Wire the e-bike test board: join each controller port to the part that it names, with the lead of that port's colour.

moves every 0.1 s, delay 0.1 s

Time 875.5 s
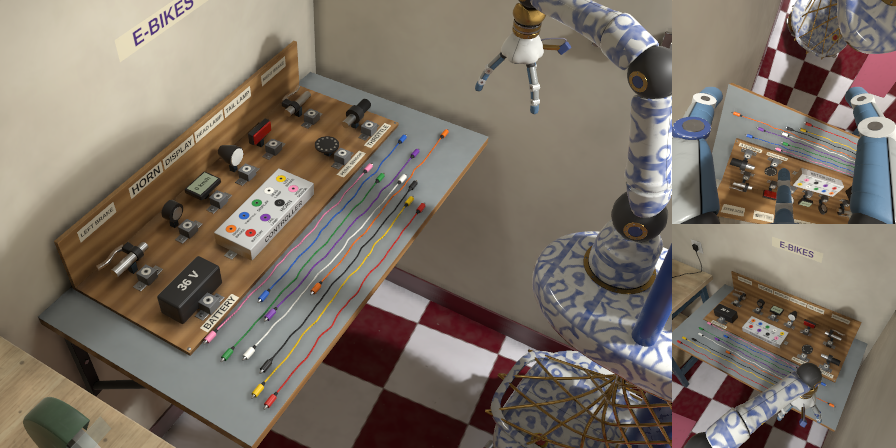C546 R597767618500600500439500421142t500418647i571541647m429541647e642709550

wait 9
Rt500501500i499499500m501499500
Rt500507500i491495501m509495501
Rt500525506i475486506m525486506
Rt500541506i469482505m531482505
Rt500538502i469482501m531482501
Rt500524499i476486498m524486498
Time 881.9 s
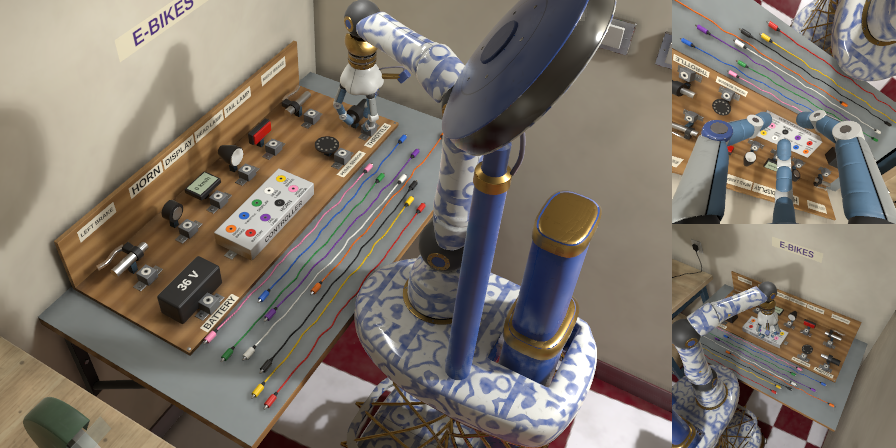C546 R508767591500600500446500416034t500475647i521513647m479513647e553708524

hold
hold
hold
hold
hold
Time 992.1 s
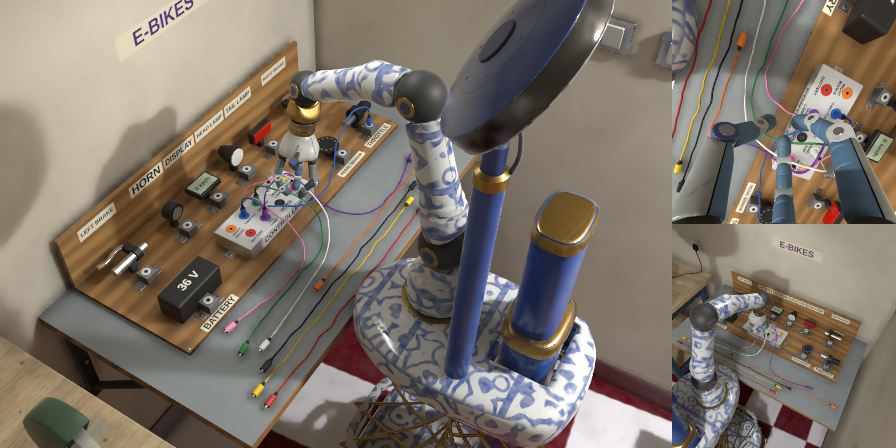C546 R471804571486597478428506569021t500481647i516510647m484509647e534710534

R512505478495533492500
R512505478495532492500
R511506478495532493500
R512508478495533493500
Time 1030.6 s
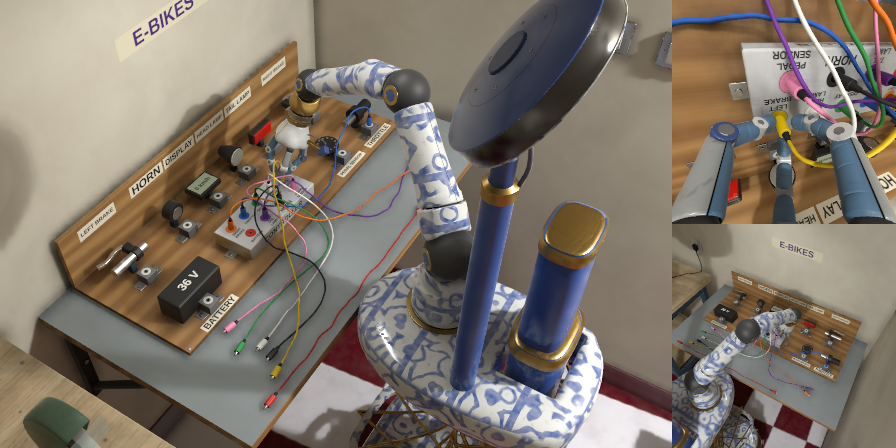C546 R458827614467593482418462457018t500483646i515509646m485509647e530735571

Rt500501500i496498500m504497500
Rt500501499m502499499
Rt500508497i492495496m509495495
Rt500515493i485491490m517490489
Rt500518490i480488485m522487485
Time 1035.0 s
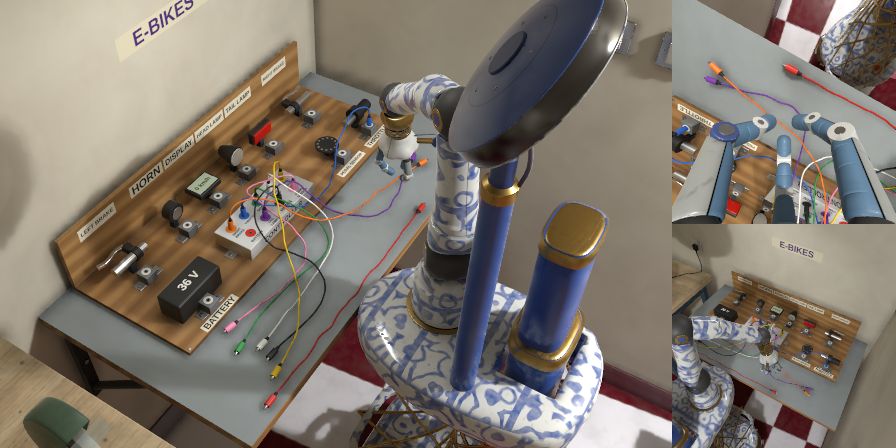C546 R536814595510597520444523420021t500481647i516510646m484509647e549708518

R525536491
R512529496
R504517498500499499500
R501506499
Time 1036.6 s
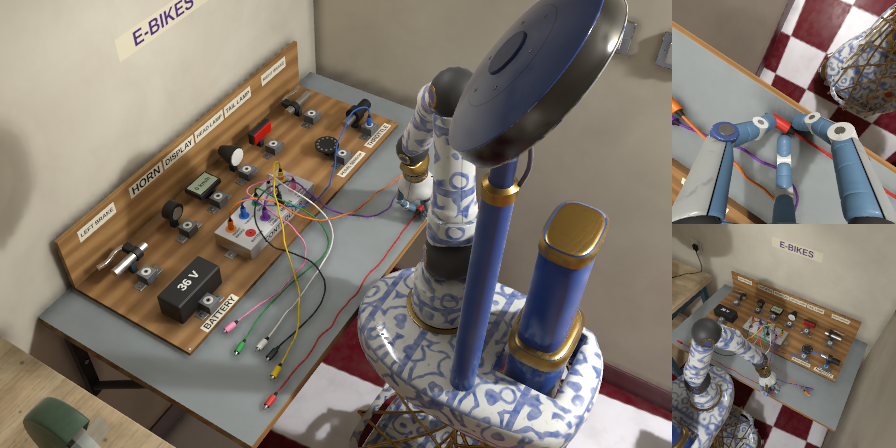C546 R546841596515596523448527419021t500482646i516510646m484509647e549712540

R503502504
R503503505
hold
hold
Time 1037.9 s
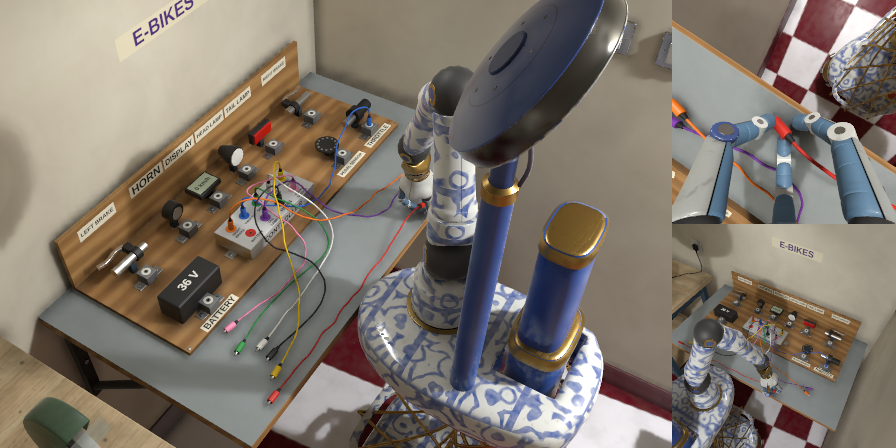C546 R547842597515596523448527419019t500481647i515509647m486508647e549712541

Ri496497500m501499499
R500501499t500501500i496497500m500500499
Rt500504499i497498498m506496497
Rt500507497i495497496m510494495
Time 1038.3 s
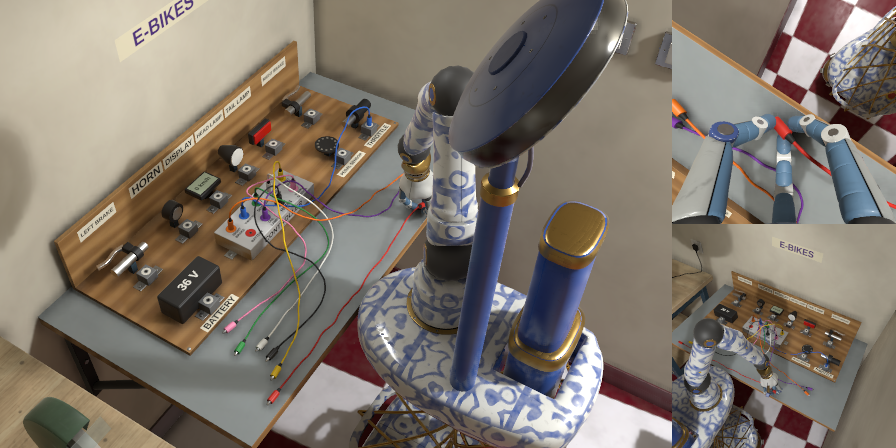C546 R547842597515596523448527419016t500481647i511506647m487507647e549712541

hold
Rt500507497i493497496m509495495
R500500500t500507497i492496496m510494495
Rt500508497i491496495m511493494
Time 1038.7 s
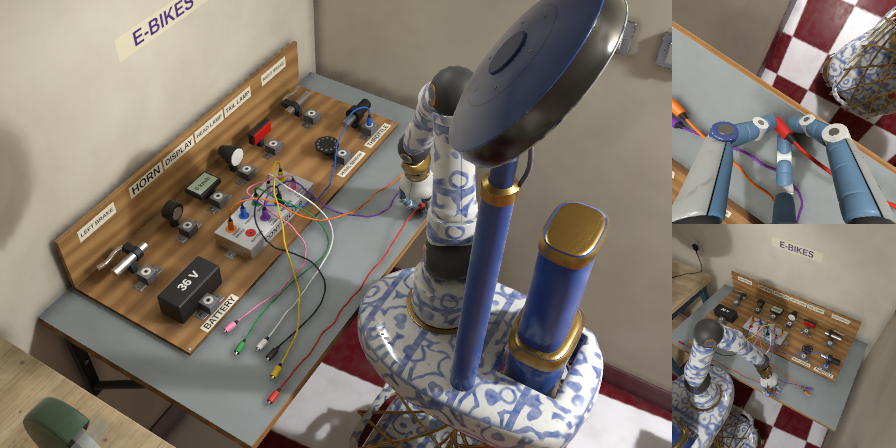C546 R547842597515596523448527419014t500482646i511506646m489507646e549712541

Rt500509497i490495495m511492494
R500500499t500510496i489495494m512492493
hold
R500499500
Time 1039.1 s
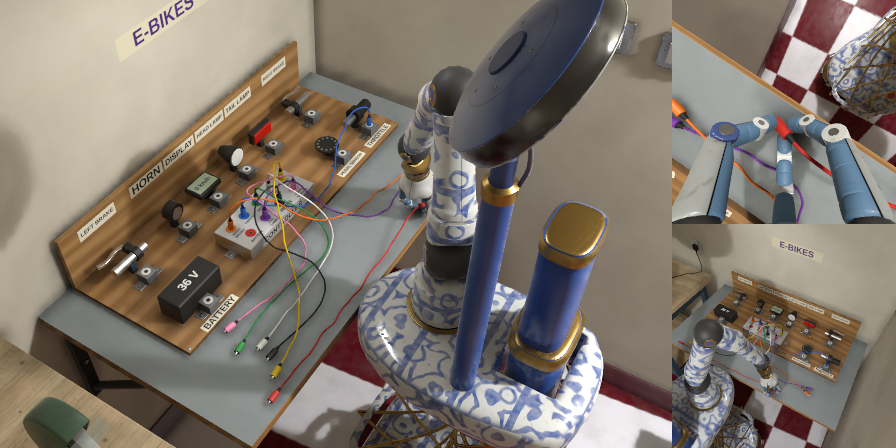C546 R547841597515596523448527419013t500482646i511506646m489507646e549712541

R500497500
R500495500
R500495500
R500496500m509493495
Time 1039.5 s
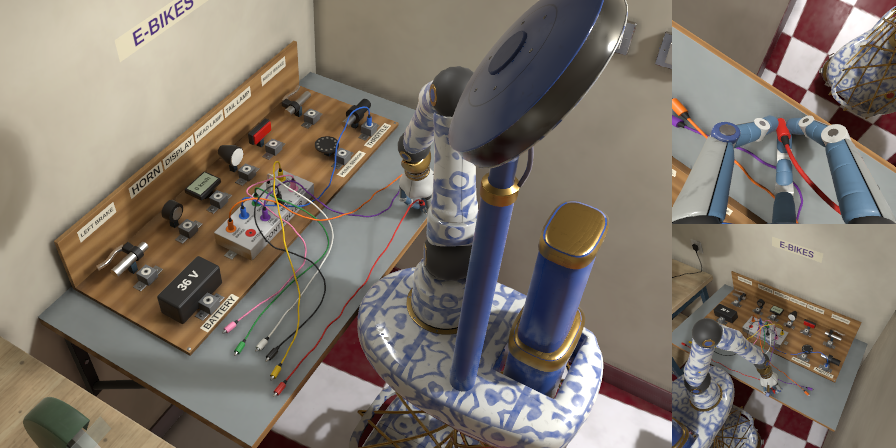C546 R547840597515596522448527419009t500484646i509506645m491506646e550712539

hold
hold
hold
hold
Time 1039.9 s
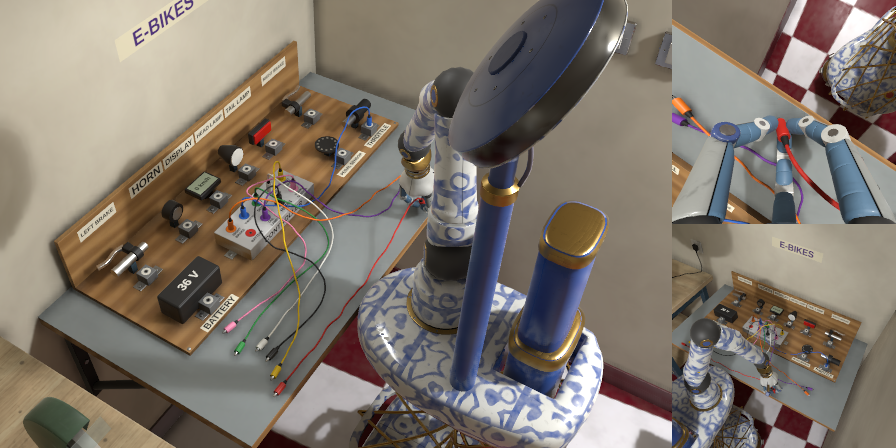C546 R547839597515596522448527419009t500484646i509506645m491505646e550711539

R498486498t500513494i486491491m515490490
R495471496t500515492i483489489m518488488
R488460493
R479455490t500515492
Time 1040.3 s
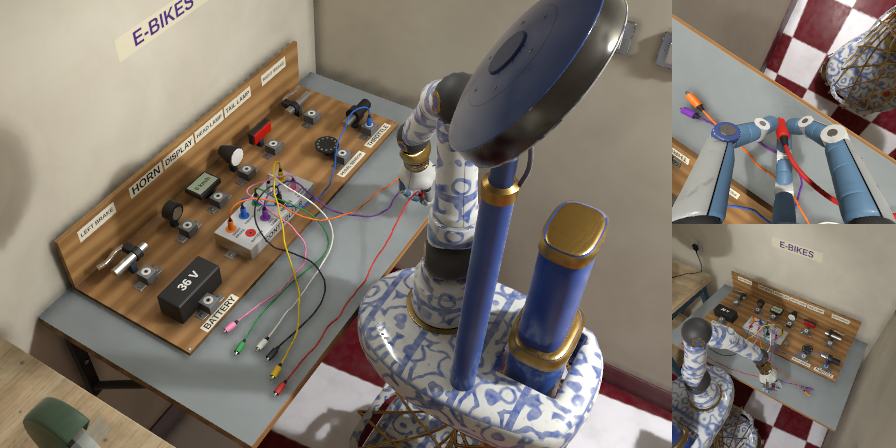C546 R544829596515596523448527419008t500484646i509505645m492505645e550709527

R470456487499502502500
R464461485497505504500i484490489
R459467485496506506500
R454472485495507507500
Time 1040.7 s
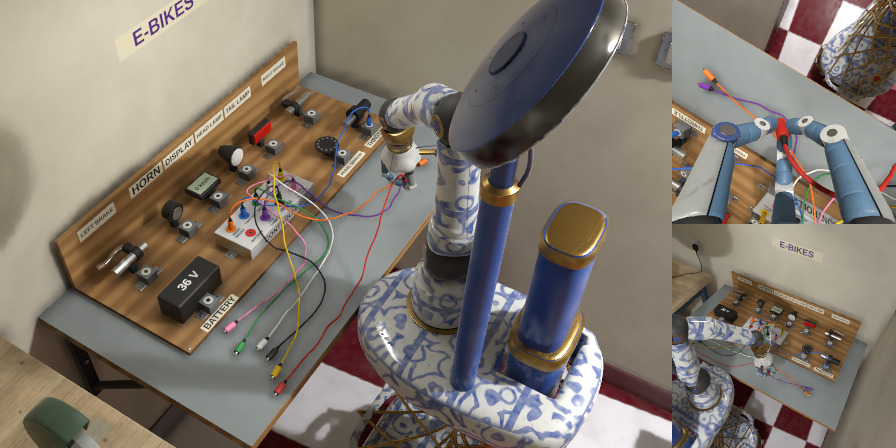C546 R529812589511597519443522421008t500484646i509505645m492505645e548707513

R451477485494508508500
R450481486494509508500
R448486487494509508500
R447490488493510508500
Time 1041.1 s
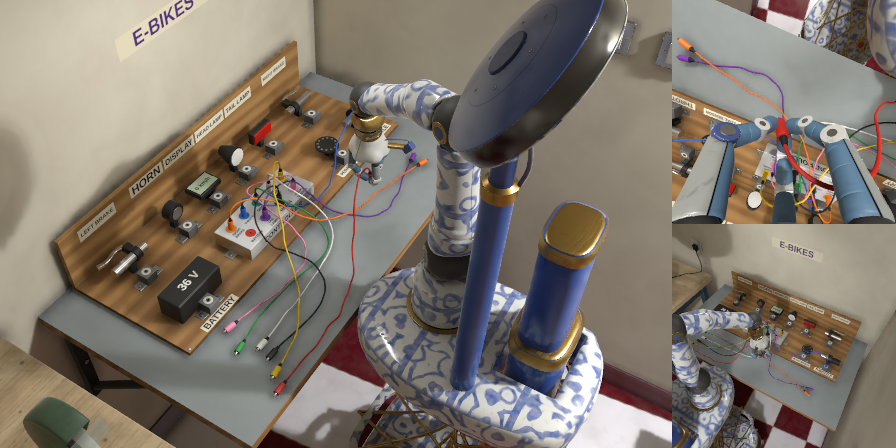C546 R508803583503599511431510428008t500484646i509505645m492505645e547707514

R446494488493510508500
R445497488493510508500
R444500488492510508500
R445503489492509507500t500516491i485489489m516488488e490507535
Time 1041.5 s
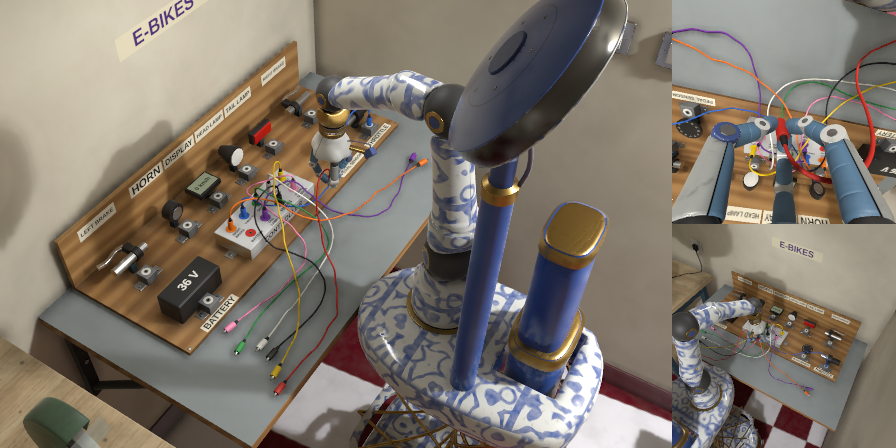C546 R484801577493600501421495439008t500484646i509505645m492505645e544709525

R446507489493509507500e488509537
R446511489493509507500e484511535
R447516488494508506500e478513534
R449522488494507505500
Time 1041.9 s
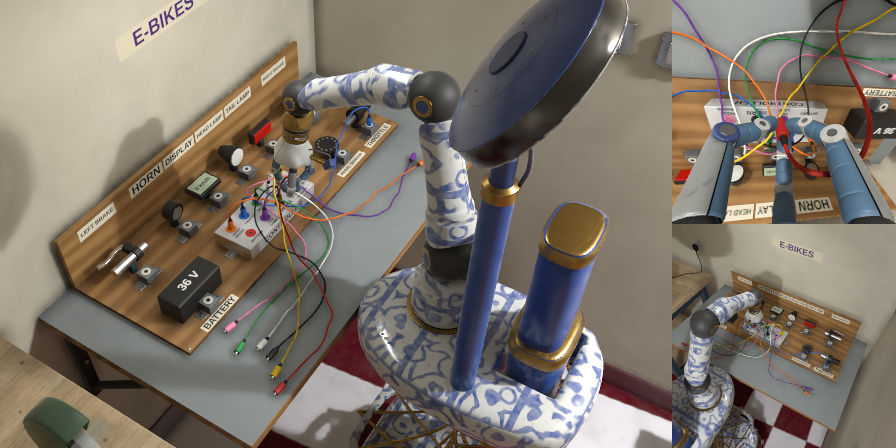C546 R461806572485599492415483450008t500484646i509505645m492505645e537713540

R453529488496505504500
R459534488498503503500
R470532490499502502500
R483526494m515488489
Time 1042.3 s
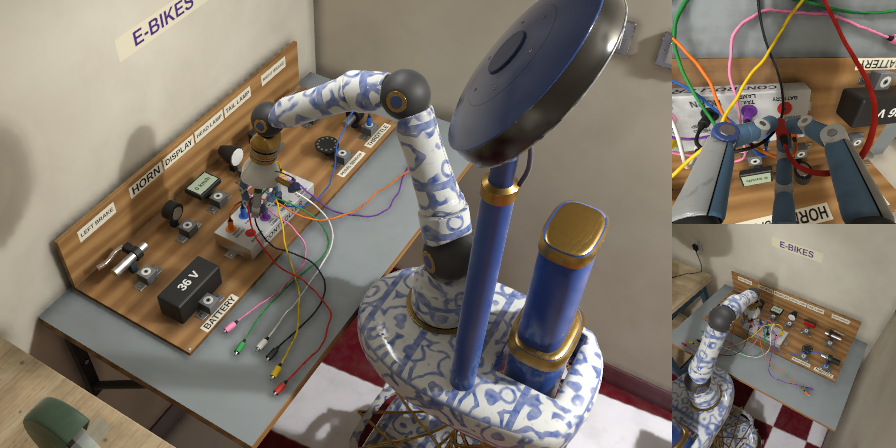C546 R444818567482598489413479455008t500484646i509505645m492505645e525721550

R493516498
Rt500516492i482490488m519489486
R500501499
hold
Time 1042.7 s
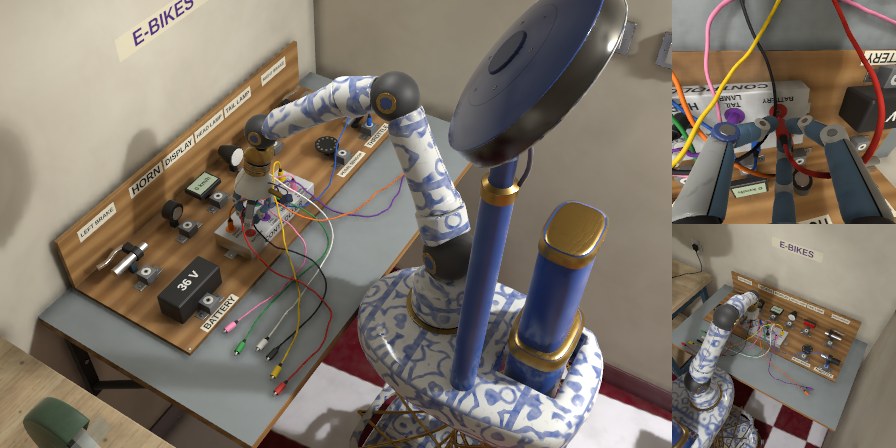C546 R442822567481598489413478455008t500484646i509505645m492505645e523722552

hold
hold
R500503500500500499500
R499506500500500498500
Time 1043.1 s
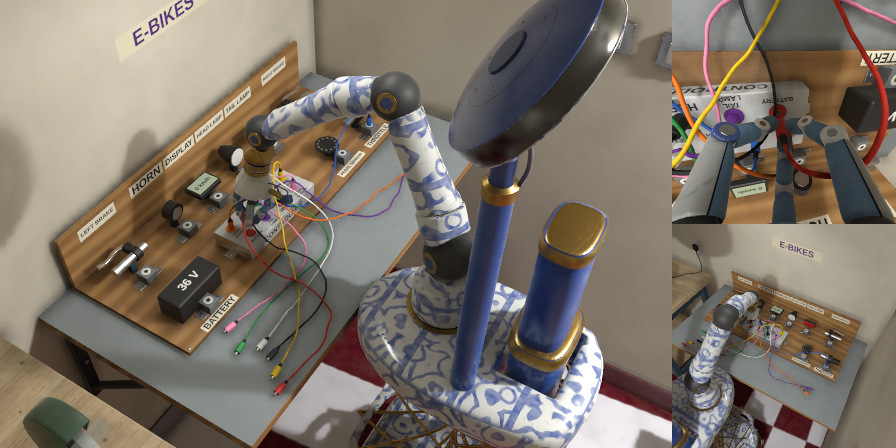C546 R442823566481598489413479455008t500484646i509505645m492505645e522723552

R498508500501500498500
R499508500501500498500
R500507499
R500506500
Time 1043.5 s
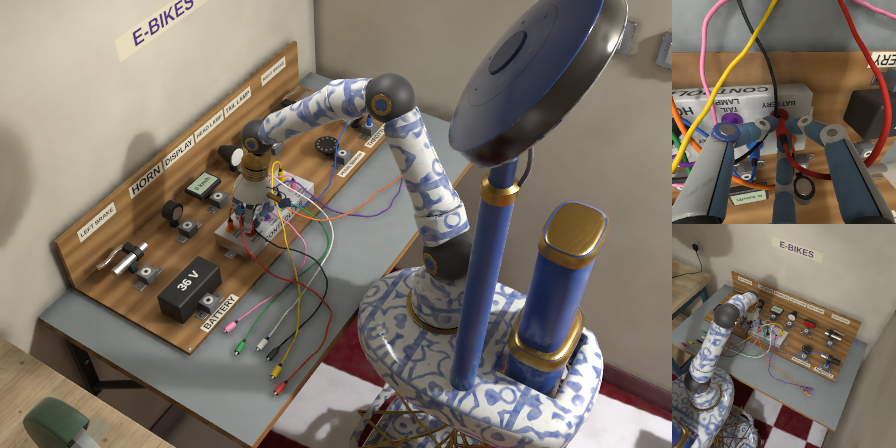C546 R442826566484598490413481455008t500484646i509505645m492505645e520724552

R500506500
R500506500
hold
hold
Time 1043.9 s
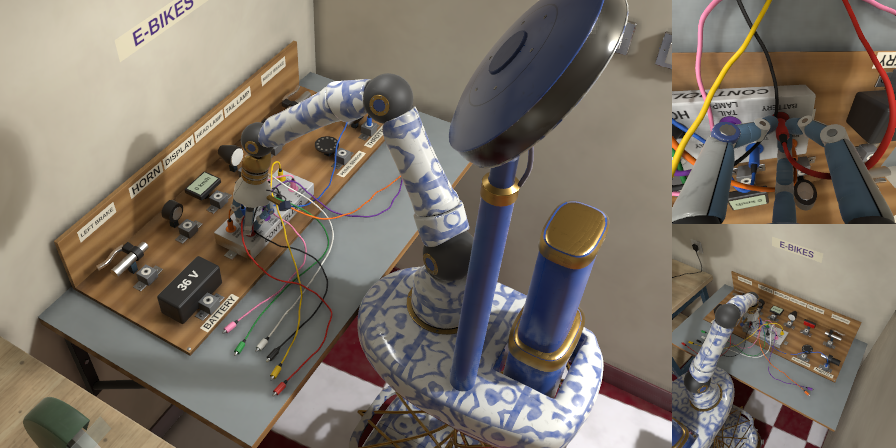C546 R442828566484598490413481455007t500484646i509505645m493505645e519725553

R500503500
hold
R500503499t500518490i479488485m521487484
R500506499t500522487i475485480m525484479
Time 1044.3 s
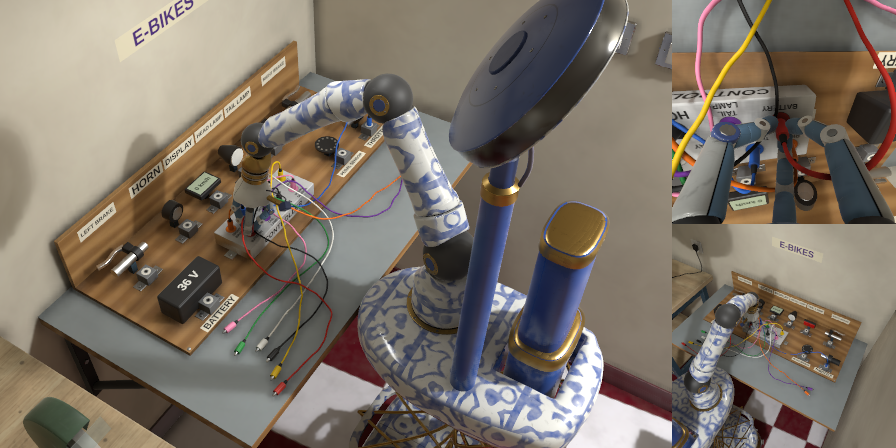C546 R442828566484598490413481455007t500484646i509505645m493505644e519725553

R500510500t500523487i474485479m526484478
R500513500
R499515499
R499513499
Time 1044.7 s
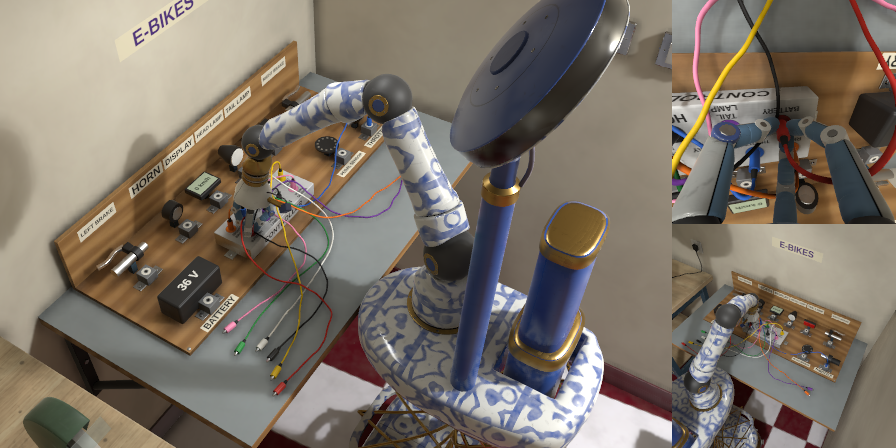C546 R442830567484598491413481455006t500486644i508507644m494507644e519725553

R499513499
hold
hold
R499506499t500518490i478484482m522483481
R500501500t500509496i489491492m511490492
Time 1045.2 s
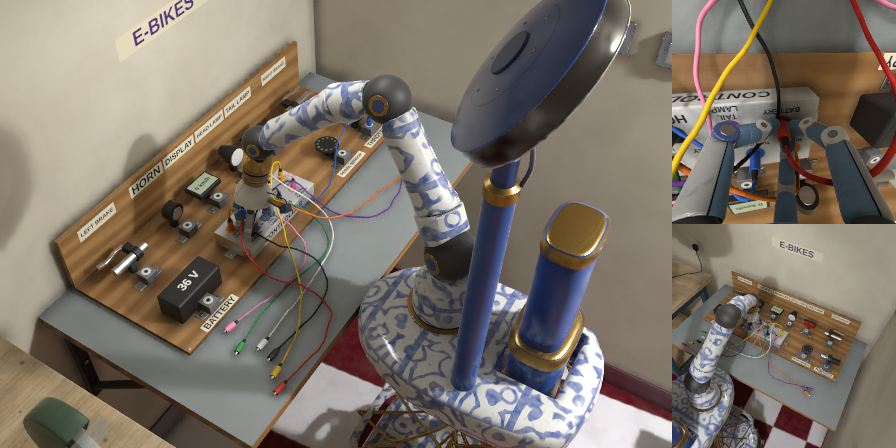C546 R442830567484598491413482455007t500486644i508507644m495508644e519725553

R501500500t500499501i503499500m496499500
R501498500t500496502i508502502m490502502
R502486499t500495503i508502502m489502502
R505470498499501500500i507502502m490501502
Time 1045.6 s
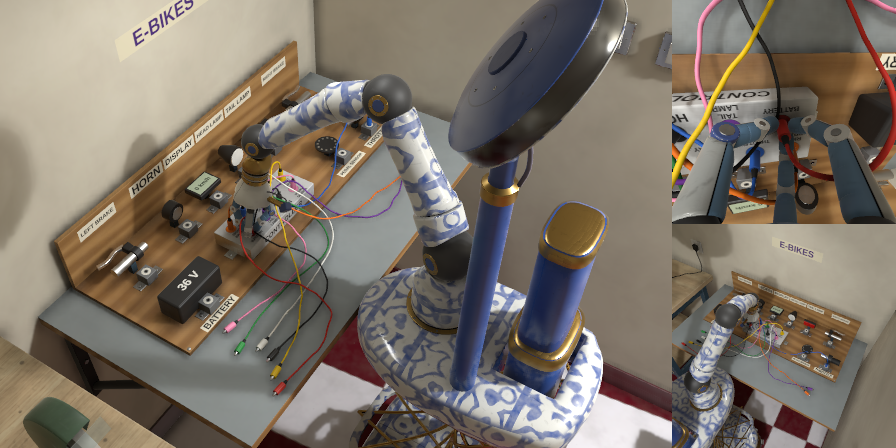C546 R442827566484598490413481455017t500483646i514508646m487509646e520724552

R508457491498506498500i502501501m493501501
R510453482496512495500t500500499m499500500
R510461472493520492500t500501500m502499500
R510472465491526490500t500501500
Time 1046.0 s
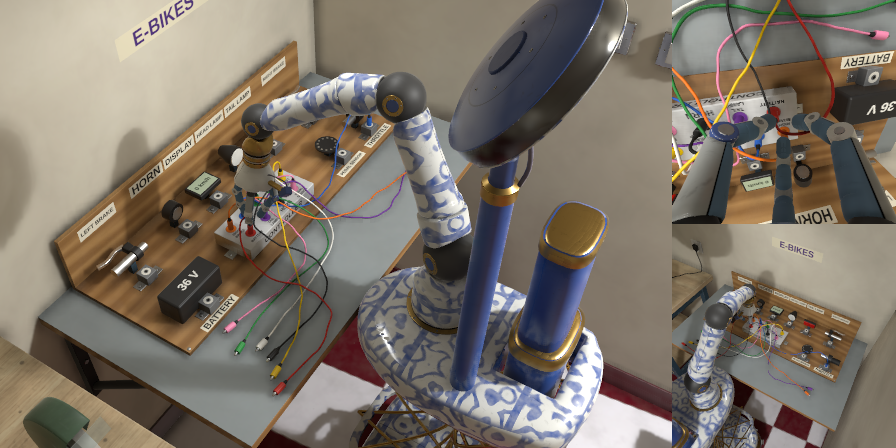C546 R446809559488598487405485472023t500481647i516509647m482510647e526717543

R509483463491530488500
R509490463492531487500m501500500
R509495464493530487500
R508496465494530488500
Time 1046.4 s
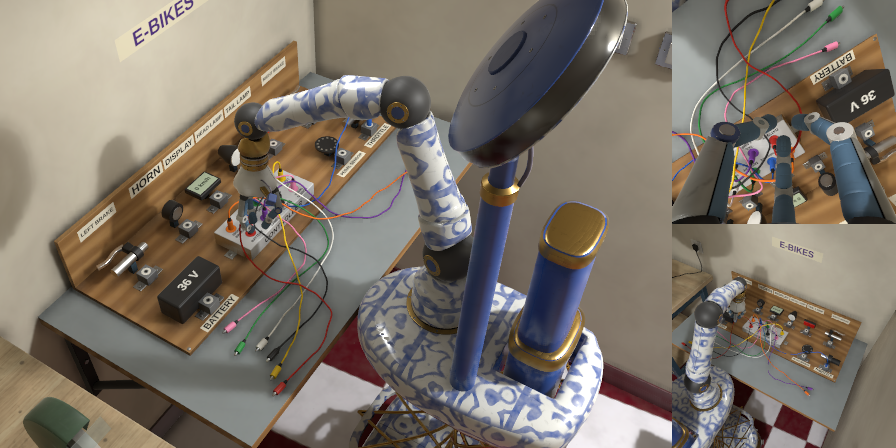C546 R450804543498598479401502517021t500482647i516509647m484509647e526715536

R508498466495531488500
R508499467496531488500
R508500467497531488500
R508501467497532489500
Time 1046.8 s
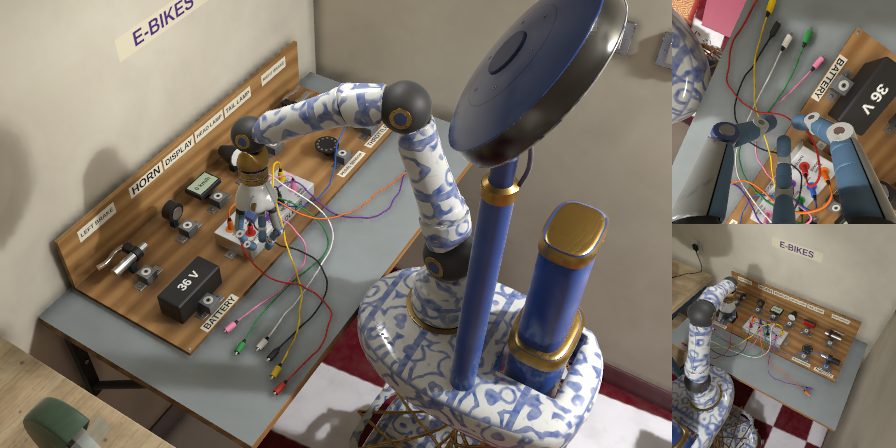C546 R454803528505596473422520558021t500482647i516509647m484509647e526713531

R508502466499532490500
R509502466500532491500
R509503466500532492500
R509505466501533493500
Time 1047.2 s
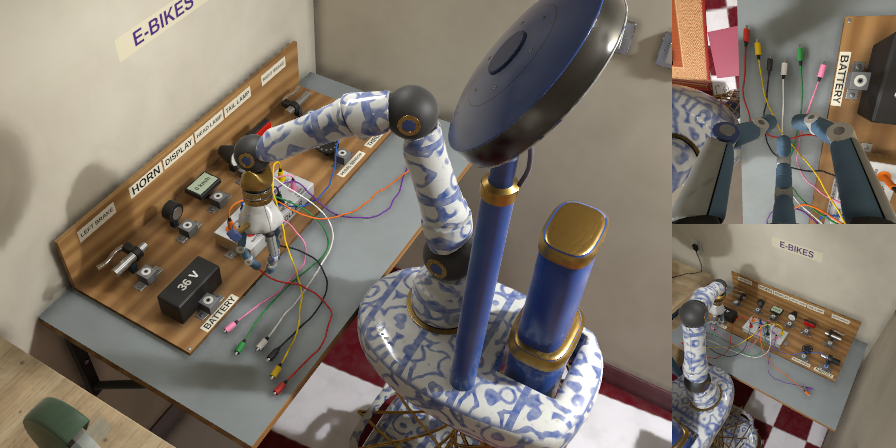C546 R458804513504595470461529587021t500482647i516509647m484509647e529711524

R509506465501533494500
R509507464501533495500
R510510463501533497500
R510512461501533498500
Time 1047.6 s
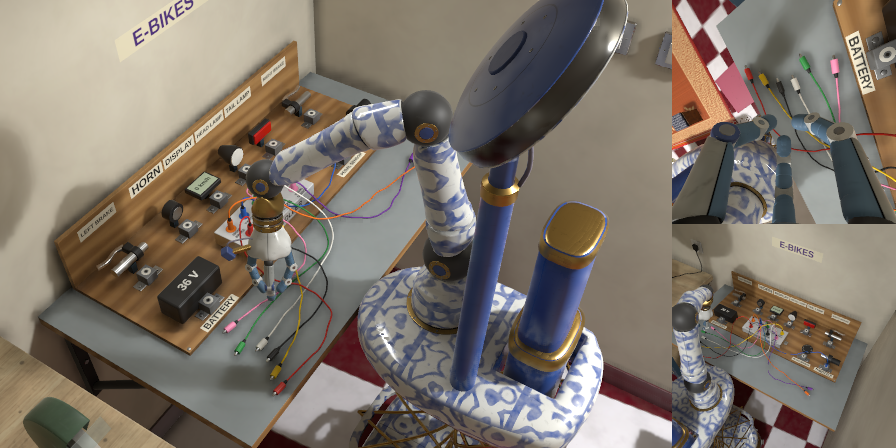C546 R461808498497596472509528596021t500482647i516509647m484509647e535709517

R511515458501533499500
R511520457500533500500
R511529456499527500500
R510535458499520500500
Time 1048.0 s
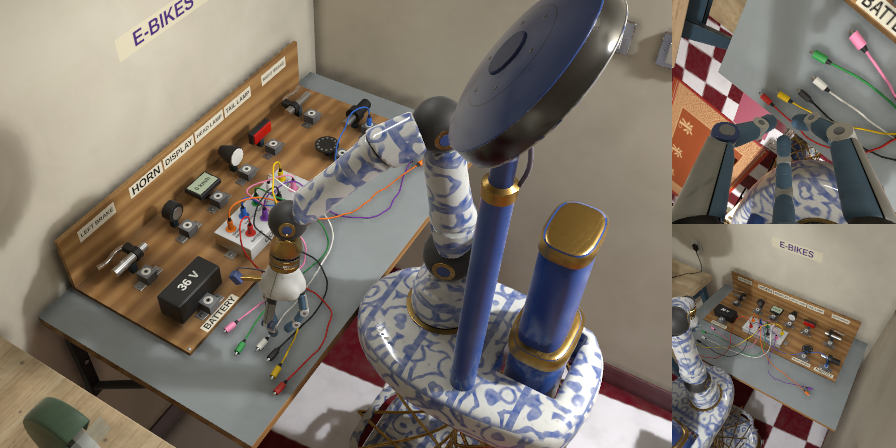C546 R466817479487596477551526582021t500482647i516509647m484509647e537708512

R506534470499511501500
R504528484
R502516494
hold
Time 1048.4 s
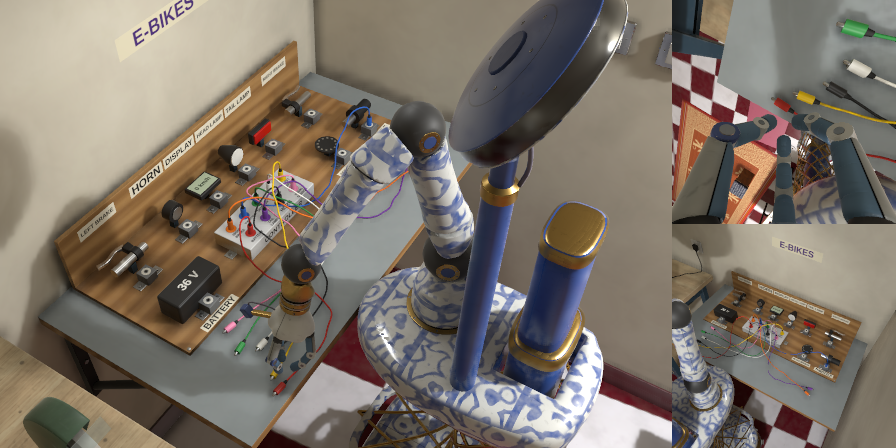C546 R467829471484596478559527576021t500482647i516509647m484509647e529710512

hold
R500500501
R499501500
R498507498
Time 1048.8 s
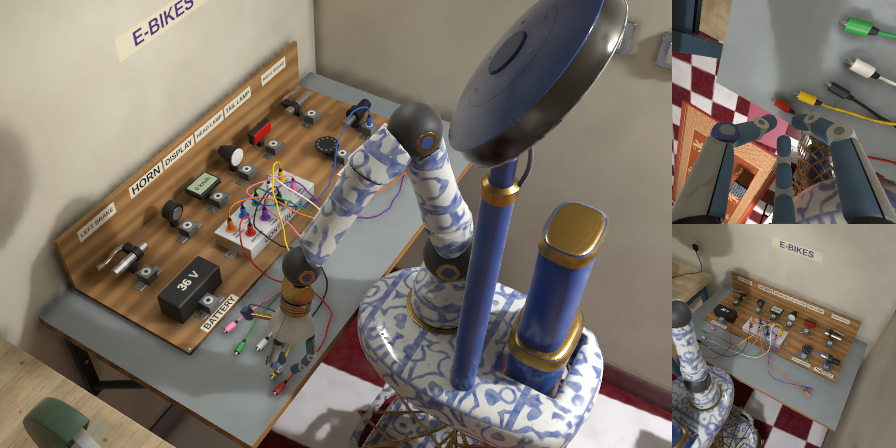C546 R467829471484596478559527576021t500482647i516509647m484509647e528711512

R497514496
R496519496
R497520497
R498517498
